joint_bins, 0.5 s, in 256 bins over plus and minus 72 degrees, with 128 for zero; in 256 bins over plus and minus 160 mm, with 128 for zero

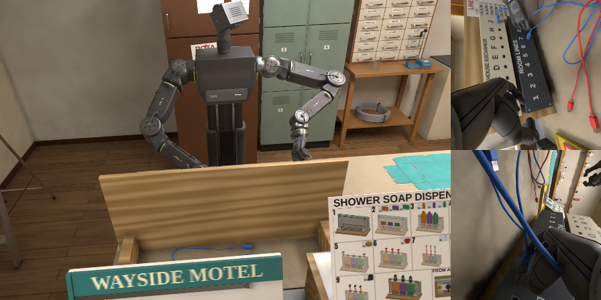R joints 52 30 -86 79 26 -11 -29, 600 -38 70, 79 4 -61, -5 100 -1, 5, tips 16 26 90, 16 49 92, 5 38 53, -8 37 46, -18 35 42. L joints 23 77 -53 130 5 -46 15, 470 302 189, 56 47 -68, -64 77 0, 16, tips 14 -19 91, 14 -60 91, 5 -37 63, -8 -34 55, -18 -33 50. Torso joints 817. Base. Camera 1600 -89 1019, -84 4 -54, 7 100 -4

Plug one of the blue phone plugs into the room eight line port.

129 127 127 127 129 129 128 0 129 136 121 130 121 121 128 128 128 128 128 128 128 128 128 128 128 128 128 128 128 128 52 128 128 128 128 128 128 128 128 128 128 128 128 128 128 128 128 128 128 128
